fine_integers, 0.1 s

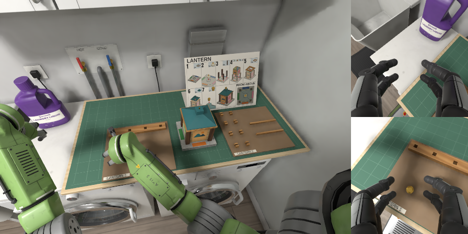R 501 151 92, 49 27 -83, 49 -87 0, 62, tips 19 -39 146, 18 39 147, -18 39 147, -18 -39 147. L 530 459 200, 41 40 -82, 70 -71 0, 50, tips 18 33 146, 18 -33 146, -18 -33 147, -18 33 146. Base. Camera 110 -12 714, 65 -12 -75, -17 -98 0
50057,15120,9162,-27821,-7195,-8439,6196,1871,-3899,14629,1842,3897,14682,-1842,3908,14662,-1842,-3914,14665,53040,45869,20021,-25898,-10683,-8130,4962,1809,3252,14620,1842,-3309,14621,-1842,-3263,14669,-1842,3292,14641,0,0,0

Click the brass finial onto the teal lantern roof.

50102,15118,8879,-27821,-7197,-8440,6139,1871,-3799,14627,1842,3813,14684,-1842,3804,14666,-1842,-3810,14669,53041,45886,20013,-25903,-10686,-8124,4940,1881,3221,14607,1842,-3317,14615,-1842,-3283,14669,-1842,3264,14649,-3,-19,-4
